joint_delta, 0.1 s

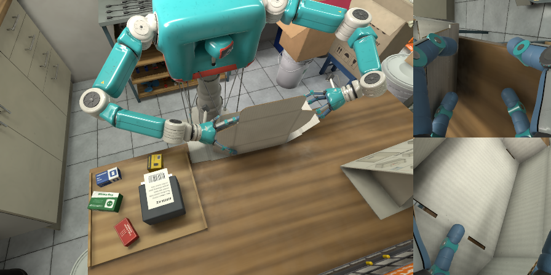R joints 57 54 -59 103 120 -38 35, 464 -59 849, 4 90 -44, 100 -4 0, 126, tips 0 -85 117, 92 0 111, 0 80 119, -36 0 123. L joints 61 71 -60 84 138 -82 -30, 448 281 854, -29 -72 -63, -73 59 -35, 74, tips 0 39 123, 39 0 123, 0 -48 123, -39 0 123. Torso joints 332. Base. Camera 840 -234 1488, -51 12 -85, 29 96 -4

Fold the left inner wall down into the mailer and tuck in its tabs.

R493496501495501500491500t500503502i500500500m500496502r486500500 L437499551524543597442495t500496499i494500499m500504500r507500499 B500500500
